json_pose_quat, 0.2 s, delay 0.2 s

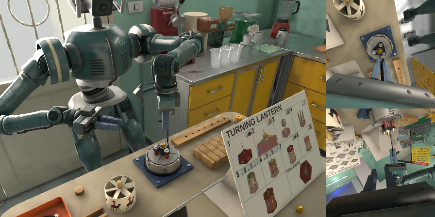R 443 -146 1012, 78 63 0, -63 78 -1, 22. L 516 -5 995, 0 1 -100, -84 54 0, 5. Base. Camera 1049 -415 1456, -69 52 -51, 60 80 1
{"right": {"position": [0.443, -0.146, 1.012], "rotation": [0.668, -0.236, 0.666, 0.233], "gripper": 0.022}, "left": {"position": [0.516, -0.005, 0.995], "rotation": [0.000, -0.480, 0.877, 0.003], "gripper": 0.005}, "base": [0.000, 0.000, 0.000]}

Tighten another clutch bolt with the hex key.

{"right": {"position": [0.443, -0.146, 1.013], "rotation": [0.668, -0.236, 0.667, 0.232]}, "left": {"position": [0.529, -0.009, 0.997], "rotation": [0.002, -0.826, 0.564, 0.003], "gripper": 0.000}}
